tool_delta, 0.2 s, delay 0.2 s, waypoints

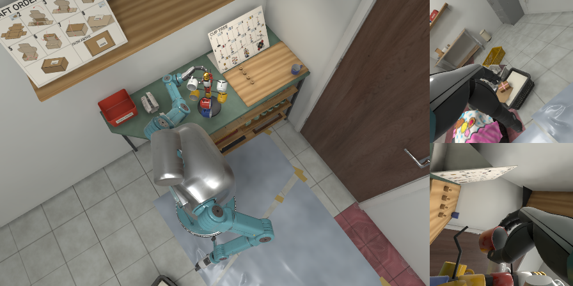R -117 1592 1052, 93 17 -33, 37 -45 81, 51, tips 14 13 124, 24 80 125, 6 79 125. L -113 1852 -12, 0 100 0, 84 0 54, 96, tips 15 12 123, 21 -106 124, 4 -106 125. Base. Camera 2586, -3 93 36, 100 3 0

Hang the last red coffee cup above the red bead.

R500500500500500500502t500499500i500501500m500501500 L500500499i500500500m500500500 B500500500
